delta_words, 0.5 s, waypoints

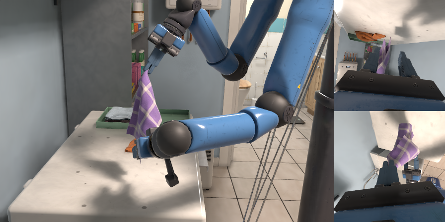R -50 166 980, -51 82 -27, 84 54 6, 3. L -49 372 854, -31 49 81, -93 0 -36, 47. Base. Camera 502, 1 29 96, 100 -2 0

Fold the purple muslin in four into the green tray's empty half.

R right 0 tipaway 0 close 3 L left 2 down 5 away 5 tipaway 1 ccw 1 tipleft 1 B500501500
